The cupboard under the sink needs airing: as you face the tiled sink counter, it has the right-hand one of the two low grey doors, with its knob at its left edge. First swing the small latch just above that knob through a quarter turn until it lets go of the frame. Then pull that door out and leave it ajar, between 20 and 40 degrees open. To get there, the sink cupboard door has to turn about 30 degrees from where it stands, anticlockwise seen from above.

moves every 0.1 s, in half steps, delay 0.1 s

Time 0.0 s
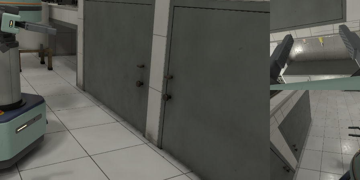C517 R441528467591517539460500592080e345435428

hold
R500506500
R500518500e500518500
R500534500e500534500
R498540501e497542499
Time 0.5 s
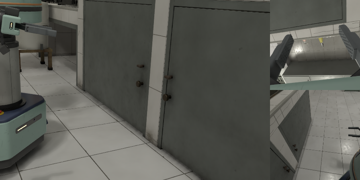C517 R441532467590517539460500592080e345438428

R500532500e497532499
R500518500
hold
hold
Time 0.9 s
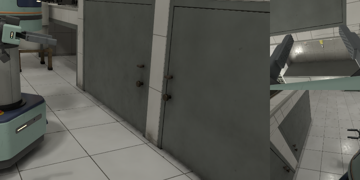C517 R441536467591517539460500592080e345442428

hold
hold
R506506510493496504460
R514516524486492508460
R533534548471484515460
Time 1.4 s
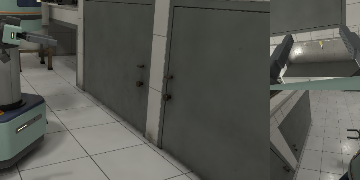C517 R442537468589520540458502591080e346442427

R547550567458476520500
R560560578445470521500
R567564579439466518468
R575564576437464512500
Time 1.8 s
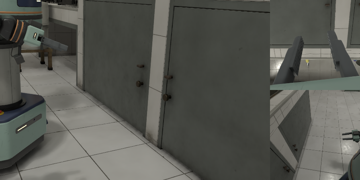C517 R453547481578543545443523579029e352448427

R581562570437464507500
R586558563439464503500
R590554558442466497500
R595550555447468492500e567608539
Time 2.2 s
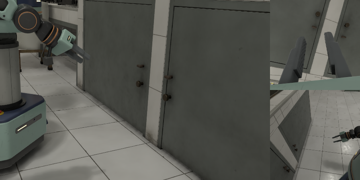C517 R468558493567561542427547550030e356470434

R600548555453470488500e601578526
R603542555458472483500e633542509
R602538558461474481500e654518504
R602534563466476478500e661504509
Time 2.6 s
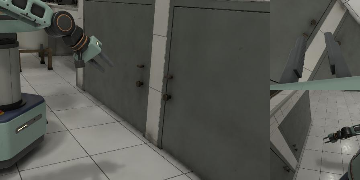C517 R487566503566566536426564520030e378481436

R603530564471476478500e661500521
R602528570476476475500e654500532
R601526573480478475500e649500544
R599522576484478472500e642500555
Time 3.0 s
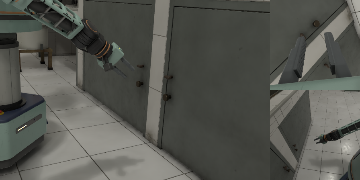C517 R506572515571562535435576498030e406481441

R598518579485480471500e636498566
R596514583489480469500e631498576
R593512587492480467500e625498586
R584506583498480469500e610498588
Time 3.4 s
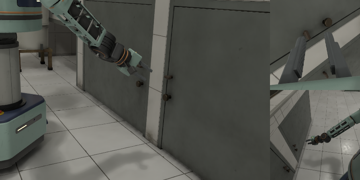C517 R524575530577550540452586485030e430481454

R572502574500484472500e592500585
R551500556501488478500e566500568
R534498538501492486500e543500549
R517498518e522498526
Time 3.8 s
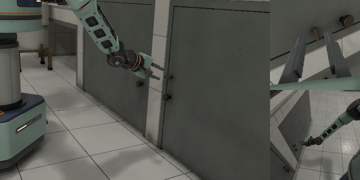C517 R535575541580538547467592481030e444481467

hold
R500500500
hold
hold
R504506511e510502513
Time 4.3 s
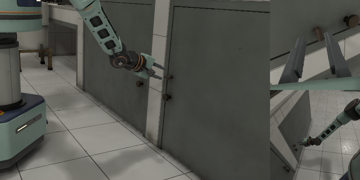C517 R535575542580538547467593481030e445481469

R509512523e523502531
R518520538e539502554
R528524544e547502572
R535526544e546502577
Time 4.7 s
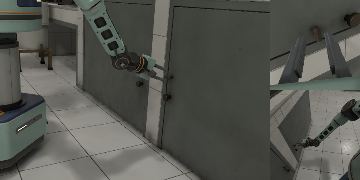C517 R538578548580538547467593481030e451481477

R535524535e538502573
R528516523e527502554
R518508515e517500536
R509502507e508500518
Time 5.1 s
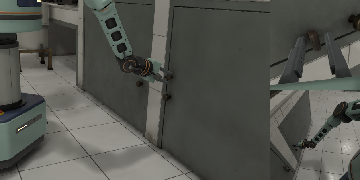C517 R544582553580538547467593481030e456481487

hold
R500500500
hold
hold
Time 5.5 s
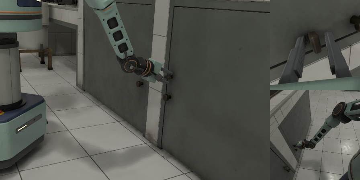C517 R544582553580538547467593481030e457481488

R500498500500500500470
R500498500
hold
R500500500
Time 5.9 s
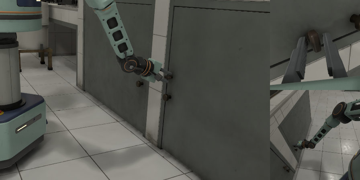C517 R544582554580538547468593481020e457481489

R501500497
hold
R502502496497500499500
R502502496488496495500e512486509
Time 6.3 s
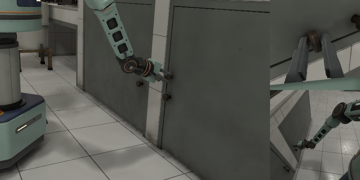C517 R544581554580536548469593482019e456482489

R501502497473488490500e530472524
R501502497452478477500e546454542
R501502497434470467500
R501502497423466460500
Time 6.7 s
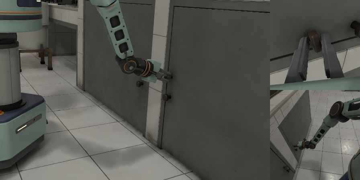C517 R544582554581535547485590459019e462477494

R502502496420464459500
R503500498419464457500
R503500498419464457500
R503498498419466457500
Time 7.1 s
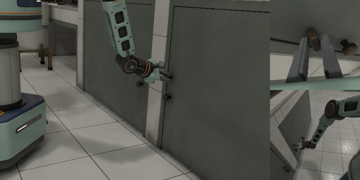C517 R544582553580536548520560422017e466474501

R504498500422468458500
R504498500427470459500
R503496501435474464500
R504496502451482473500
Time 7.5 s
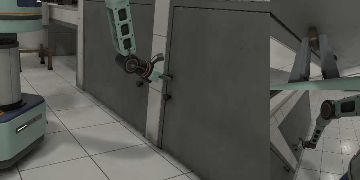C517 R544582553579537549547513413012e468471507

R504496502466490483500
R504496502483496491500
hold
hold
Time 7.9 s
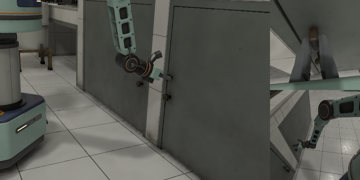C517 R544582553580537547551499414012e469470509

R502496503495498499536
hold
hold
hold
hold
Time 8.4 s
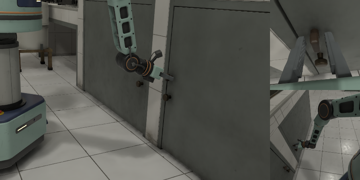C517 R544582553580537547552497415048e469470510

hold
R499502498
R495516496499500505500
R491538493495502512500
R490566494489502521500
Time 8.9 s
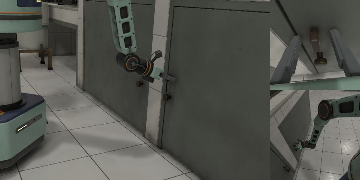C517 R544584553579539547552497415048e469471510

R488586495486502527500
R495592499485502530500
R500584500487502529500
R505564504490502522500
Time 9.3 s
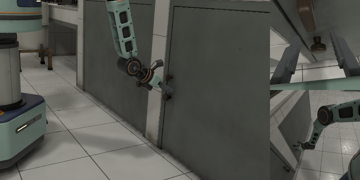C517 R542599552572555542551499414048e465479516

R504542502493502516500
R504522502
hold
R500502500
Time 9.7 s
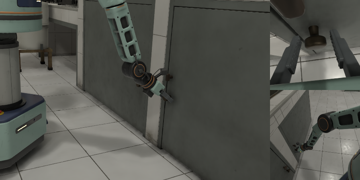C517 R543606552567563539551500414048e463483519

hold
hold
R501498502500500500460
R501498502500500500460
R500498500500500500460
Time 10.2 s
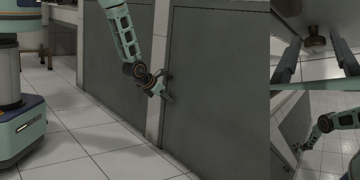C517 R543606553567563539551500414048e463483519

hold
R499500498500500500460
R500500500500500500490
R497500499500500500490
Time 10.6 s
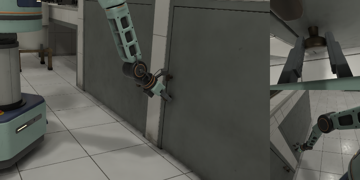C517 R544606553567563539551500414031e463483519

R490500494500498500490
R479500489
R461500477500494500500
R441500463500490500500
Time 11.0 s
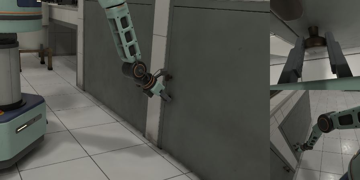C517 R542606552567563540551500414031e464481517

R421500449501488497500
R409500437501486497500
R400500429502484496500
R400500422502484496500
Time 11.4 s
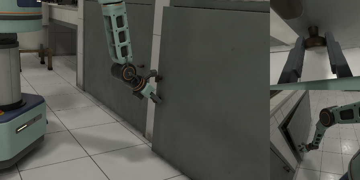C517 R527606542564562546558500419031e465477507

R397498419502482496500
R400498417502482496500
R401498415504482495500
R406498412504482495500
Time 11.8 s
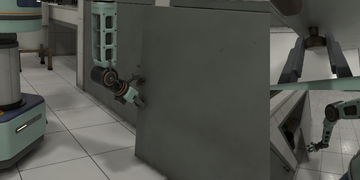C517 R509606527560560553567500425031e463476495

R407498409504482495500
R409498405504482495500
R411498401504484495500
R413498400504482495500
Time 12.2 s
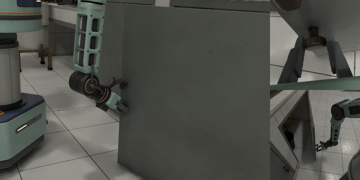C517 R492606510555557561575500433031e457478484

R417498398502484496500
R420498396502484499500
R423500394502484499500
R426500395500484500500e435516429
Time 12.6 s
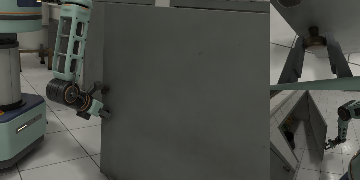C517 R477605492548555568581500442031e449482475

R436500403500486500500e427508420
R447500418498488501500e431502422
R463500441498492501500e449500444
R475500461e464498463
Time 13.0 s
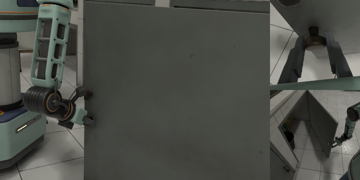C517 R465605474542555572587500450031e437483462

R487500482498498501500e482498481
R493500492
hold
hold
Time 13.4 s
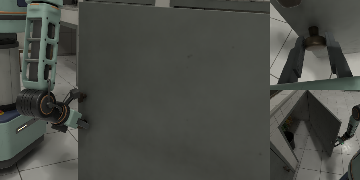C517 R464606471541556572587500451031e434483460

hold
R498500501500500500521
hold
hold
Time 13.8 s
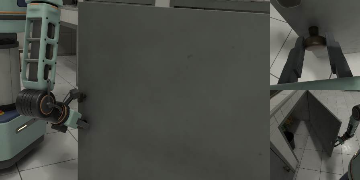C517 R464606471541556573587500451031e434483459

R499500503
hold
hold
R496494493
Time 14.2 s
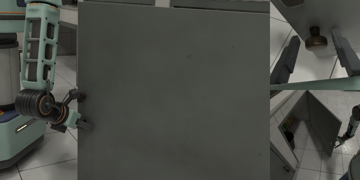C517 R464606471541556572587500451052e434483460

R487486475
R471474447
R456464422
R446458404
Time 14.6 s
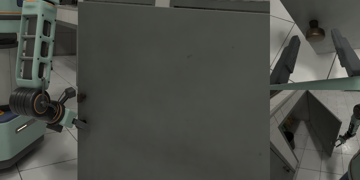C517 R459602464540556572587500451052e432481456

R443456399
R451460413
R464470435
R478480459
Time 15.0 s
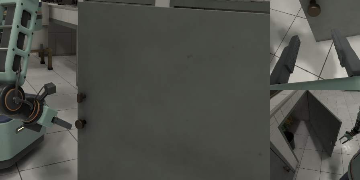C517 R450595448541556572587500451052e425478449

hold
hold
hold
hold
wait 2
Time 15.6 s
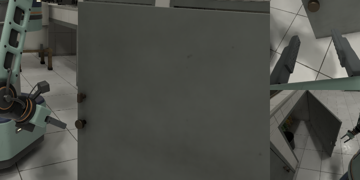C517 R449594445541556572587500451052e424478448

hold
hold
hold
hold
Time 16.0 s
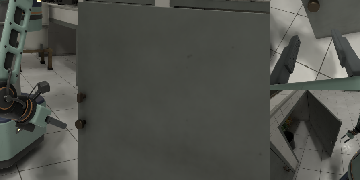C517 R449594446540556573587500451052e424478448

hold
R499500498
hold
hold
R500498500
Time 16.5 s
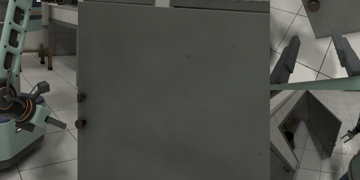C517 R449594445541556572587500451052e424478448

hold
hold
hold
hold
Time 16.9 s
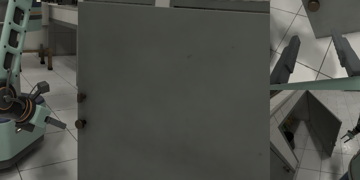C517 R449594445541556572587500451052e424478448

done
